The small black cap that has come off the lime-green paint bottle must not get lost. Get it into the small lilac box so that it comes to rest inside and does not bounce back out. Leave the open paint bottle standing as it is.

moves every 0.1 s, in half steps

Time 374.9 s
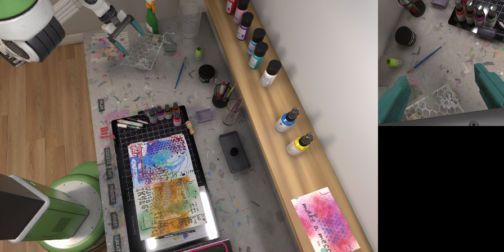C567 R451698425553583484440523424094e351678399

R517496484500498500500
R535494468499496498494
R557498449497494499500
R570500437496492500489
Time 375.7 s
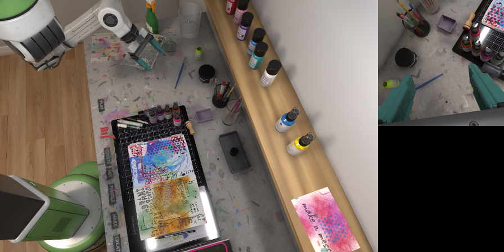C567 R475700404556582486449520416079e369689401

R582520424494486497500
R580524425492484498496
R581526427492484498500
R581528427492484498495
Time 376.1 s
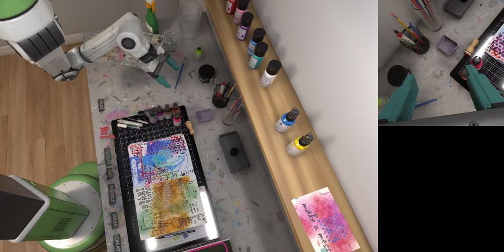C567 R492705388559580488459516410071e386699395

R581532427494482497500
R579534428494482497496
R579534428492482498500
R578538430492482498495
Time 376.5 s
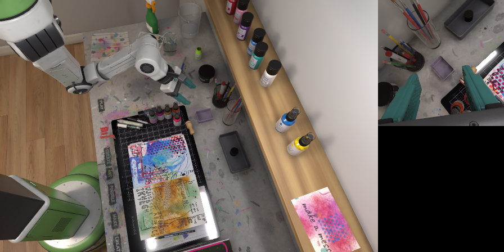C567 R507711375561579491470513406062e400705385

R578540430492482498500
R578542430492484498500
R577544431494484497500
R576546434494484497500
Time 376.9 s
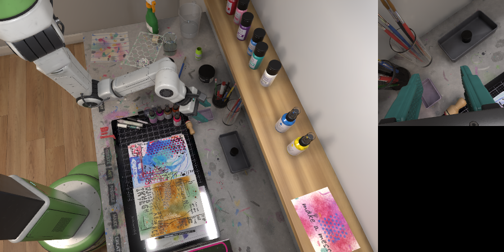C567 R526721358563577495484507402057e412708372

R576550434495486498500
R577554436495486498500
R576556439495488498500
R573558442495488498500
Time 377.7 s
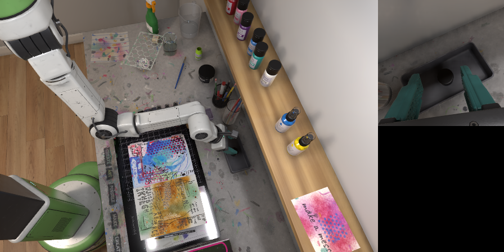C567 R555745334565576499499500400057e432703338

R511524499
R503508501
hold
hold
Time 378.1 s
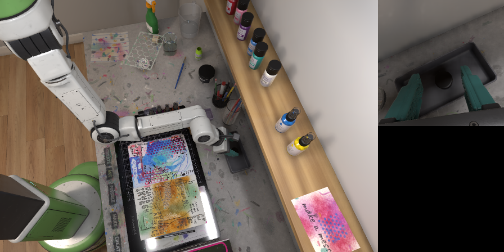C567 R556748334566576499499500400057e433702335

hold
hold
R505514502500498500500e506494485
R513528502e514488475
R513538500e519484472
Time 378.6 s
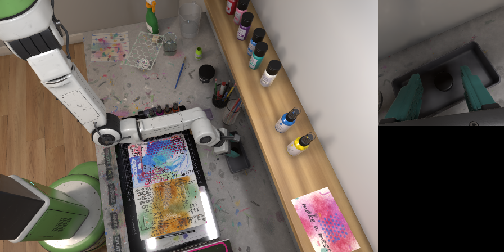C567 R557751334566576500500500400057e434701332

R513542502e521484475
R510542501e520486478
R509538500e519488481
R504528500e515490485
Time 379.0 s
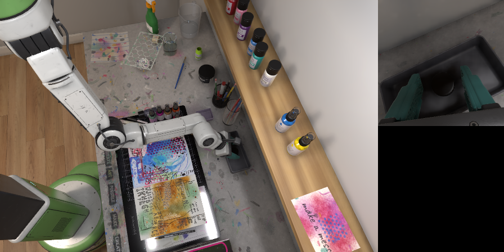C567 R560760334566575500500500400057e439698328

R503520501500498500474e509492491
R500510500e504496495
R500504500500500500500e502498499
R500500500
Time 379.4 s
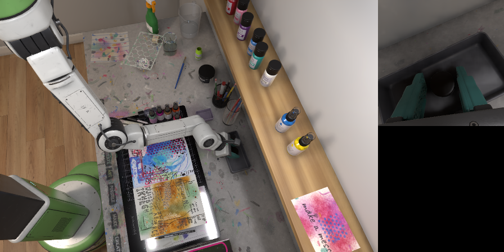C567 R560762334566575500500500400041e440697327

R500500500
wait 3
R500500500500500500496
hold
hold
R496482502500500500504
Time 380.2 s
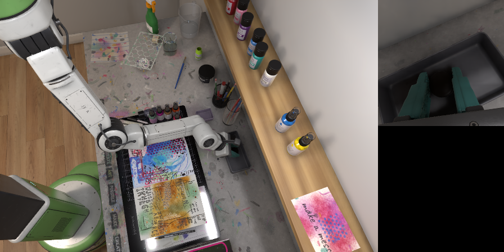C567 R560762334566575500500500400034e440697327

R491464505500502500500
R482450512500510500500
R473448521500518500500
R461452533499526498500e460532556
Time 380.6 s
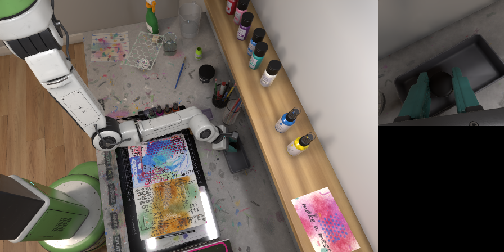C567 R555752338565575494491500400034e435699328

R455458538499534498500e458536577
R451470544499538498500e463532583
R452480542499538498500e471524577
R454488541497536499500e475518568
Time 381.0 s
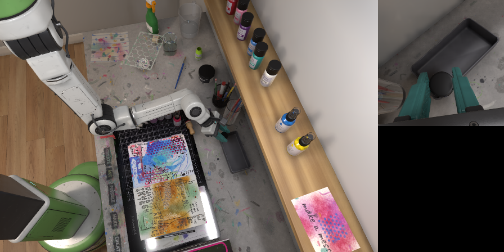C567 R545746346563575477466500406034e427706344

R456492540497536499500e483512557
R457496542499538498500e490506544
R456496540499538498500
R456498540499536498500
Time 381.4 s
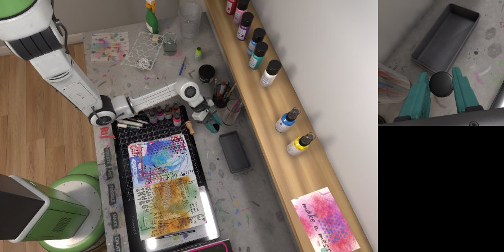C567 R536745355555574461442500418034e424707354

R456500540499536498500
R455502543500536500500
R453500544498536501500
R450502545500536500500
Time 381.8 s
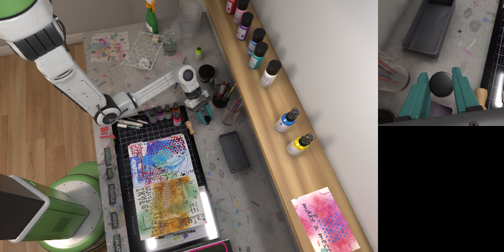C567 R526745364544573447423499436034e427707355

R447502549499536498500
R443502554499536498500
R444502555500532500500e525494521
R452502546500522500500
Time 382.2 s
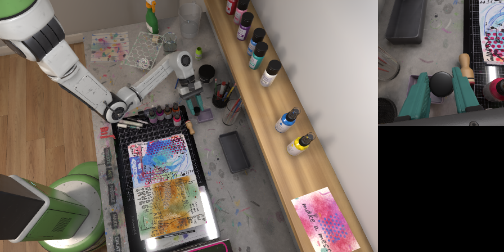C567 R515746375531572438410500456034e433706357

R467502531500514500500
R483500516
hold
hold
hold
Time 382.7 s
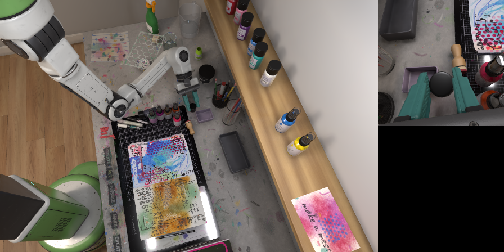C567 R512746378528572436408500460034e434705359

R517504498
R536510494
R554518491
R561522492
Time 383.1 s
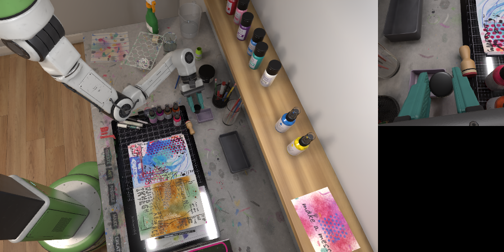C567 R518748377528572436408500460034e441703358

R552528495
R535534497
R517538498
R506536499e503500510
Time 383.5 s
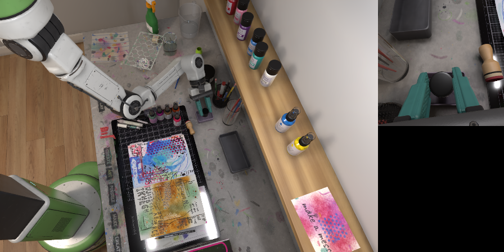C567 R526755376528572436408500460034e449700358

R500534500e499502510
R498528501e499500507
R500522500e502500504
R500516500501500502510e502500504
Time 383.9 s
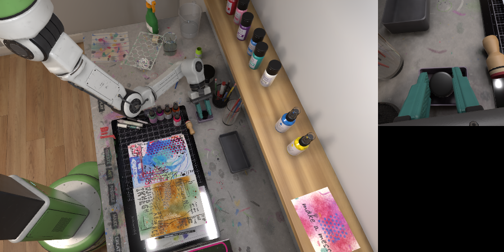C567 R526761376528572436408500460034e449700360

R500508500501500502506
R500502500
hold
hold
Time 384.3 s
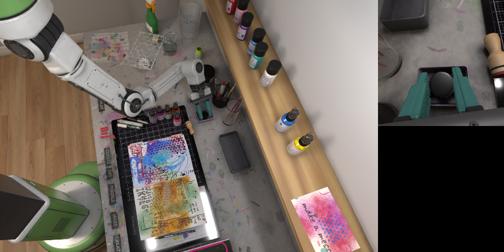C567 R527762376528572437408500460038e449700360

hold
hold
hold
R500486500
R500472500500500500507
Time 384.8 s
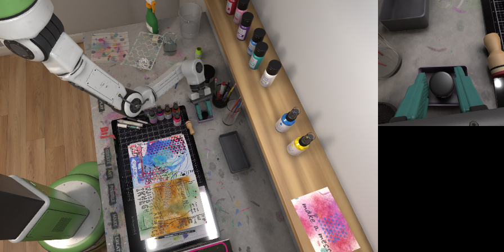C567 R526762376528572437408500460040e449700360

R500456500
R499446498500500500540
R499438498
R500436500499500498540
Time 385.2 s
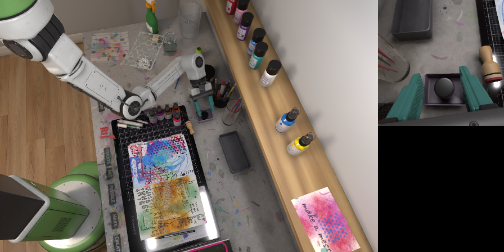C567 R526751376528572437409500460058e448700357

R500446500499500498536e501500497
R500462500e501500502
R500480500
hold
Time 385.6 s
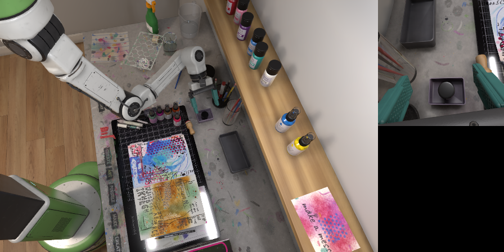C567 R526742376528572437409500459094e448700357

hold
hold
hold
hold
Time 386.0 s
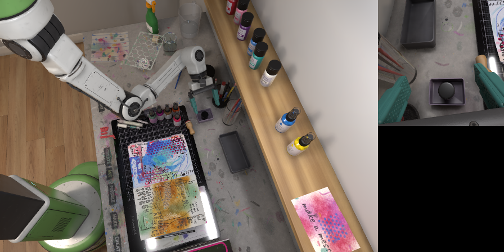C567 R526742376528572437409500460094e448700357

hold
hold
hold
hold
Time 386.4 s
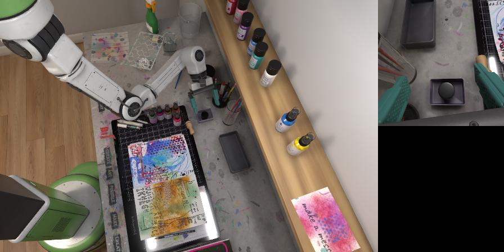C567 R526742376528572437409500460094e448700357

done
